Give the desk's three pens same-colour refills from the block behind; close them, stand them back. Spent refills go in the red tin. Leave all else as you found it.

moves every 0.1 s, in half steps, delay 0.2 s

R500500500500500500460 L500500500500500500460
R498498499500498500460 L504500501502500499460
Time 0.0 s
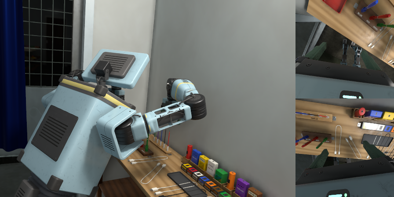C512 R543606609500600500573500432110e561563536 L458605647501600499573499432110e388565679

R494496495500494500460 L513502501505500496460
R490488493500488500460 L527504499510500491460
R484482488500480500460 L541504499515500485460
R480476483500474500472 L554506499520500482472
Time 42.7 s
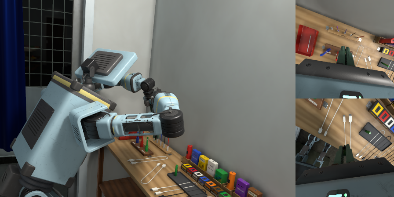C512 R523621579500600500596500473009e533575504 L521611651528594518555500416003e438564679

L455504444e495486497
L462510469e491494507
L480514487
L493512496
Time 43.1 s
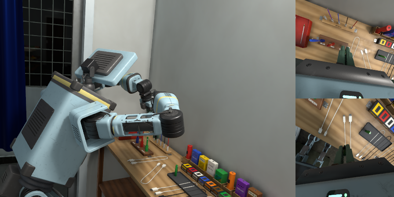C512 R523621579500600500596500473009e533575504 L515612632529594518554500416003e441560674

hold
hold
hold
hold
hold
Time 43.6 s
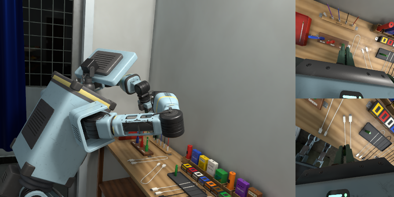C512 R523621579500600500596500473009e533575503 L513614631529594518554500416003e441560674

hold
L504502499
L506506498
L504514499
L502520499
L502530499
L500542500
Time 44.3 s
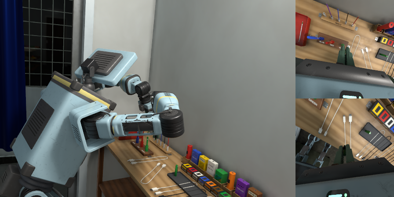C512 R523621579500600500596500473009e533575504 L514615631529594518554500416003e441561674

L500556500
L500566500e507526504
L500566500
L500558500
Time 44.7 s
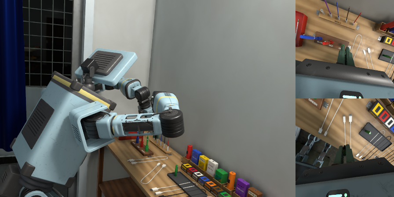C512 R523621579500600500596500473009e533575504 L514622631529594518554500416003e443566675

L500540500
L500522500
L500510500
hold
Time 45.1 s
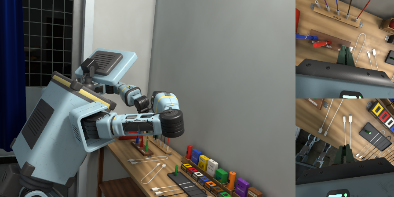C512 R523621579500600500596500473009e533575503 L514637631528594518554500416003e444571675

hold
hold
L500500500500500500519
hold
hold
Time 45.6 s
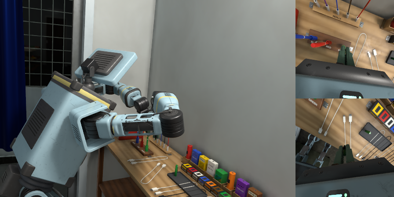C512 R523621579500600500596500473009e533575503 L514638631529594518554500416003e444572675

hold
R499500504 L500500500501500498500
R498500509 L500502500505500494500
R497500518500498500500 L501504502509498487500
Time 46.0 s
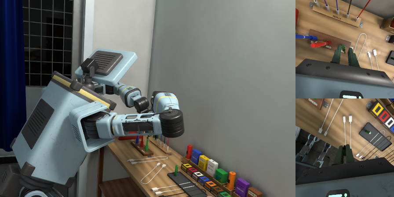C512 R523621579500600500596500473009e533575503 L514638631529594518554500416022e444572675

R496500528500496500500 L499506502515496479500
R493500541500492500500 L498510501519496474500e504488491
R490500553500490500500 L498512501521496471500e506486486
R488500566502490499500 L501516502520496469500
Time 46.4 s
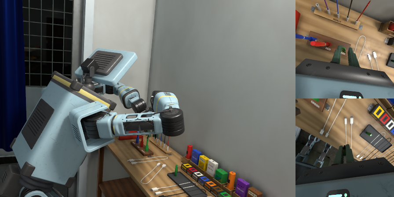C512 R522620583500600500597500474009e534575508 L514639631537590525555500417022e444571675

R485500577502488499500 L503526503522496469500
R484498588500484500500e498490588 L503534503523496471500
R482500597500482500500e491490600 L503540503521494473500
R483500599502484499500e486492596 L505534503517496479500
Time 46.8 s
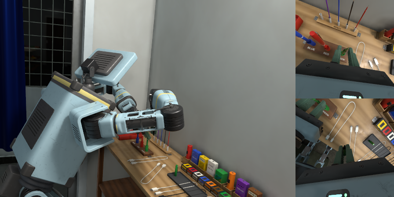C512 R520620597500600500598500482009e535574522 L514643632555574539558500419022e447571671

R483500592502486499500 L502524501510498485500
R486498581502486499500 L501512502505500490500
R487498570502488499500 L500504500
R491504555500490500500
